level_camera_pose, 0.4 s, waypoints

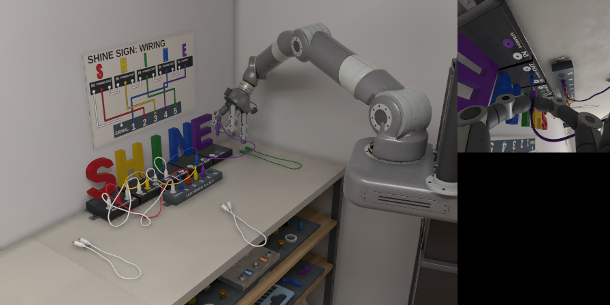R -39 662 1748, -54 78 -32, 49 -3 -87, 4, tips 0 -17 159, 30 126 155, 0 11 161, -30 126 155. Base. Camera 804, 0 40 92, 100 1 0
R490665687446578468549497413004t500500500i500500500m500500500r500500500 B500500500

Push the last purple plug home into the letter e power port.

R490680701447582478539501408000t500525481m500462467r500501500 B500500499
